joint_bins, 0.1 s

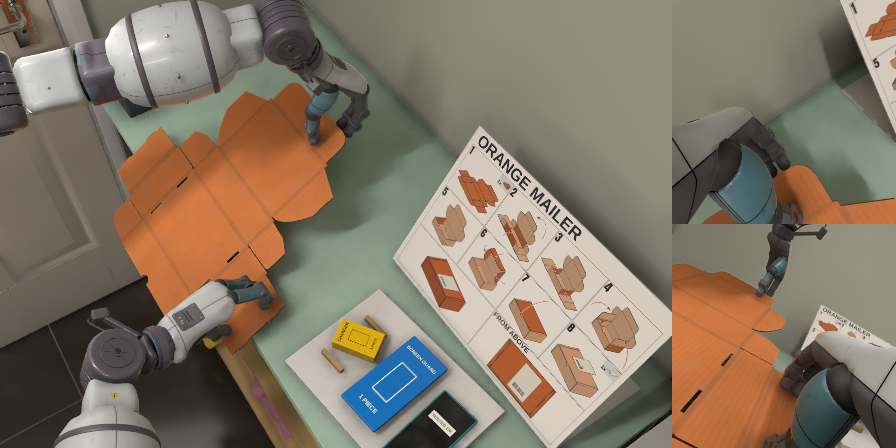R joints 15 38 -47 114 -37 -62 84, 589 -163 827, 54 -4 -84, 82 -19 54, 62, tips 21 17 153, 30 99 155, 6 99 155. L joints 74 -2 -50 38 37 -69 18, 906 -75 963, -20 4 -98, -95 23 21, 46, tips 22 -24 153, 30 -91 155, 6 -91 154. Torso joints 563. Base. Camera 259 -704 1932, 42 40 -81, 69 -73 0

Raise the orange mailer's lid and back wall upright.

128 128 128 128 128 128 128 140 128 128 128 128 128 128 128 128 128 128 128 128 128 128 128 128 84 128 126 128 128 130 128 128 130 128 128 128 128 128
